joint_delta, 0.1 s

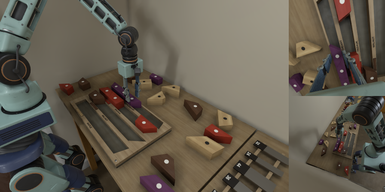R joints -23 38 -51 116 43 47 36, 439 -129 75, 0 3 -100, -100 0 0, 44. Torso joints 382. Base. Camera 75 -695 537, 50 65 -57, 78 -62 -3

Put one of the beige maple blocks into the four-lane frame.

R538507492468490528474523 B500500500
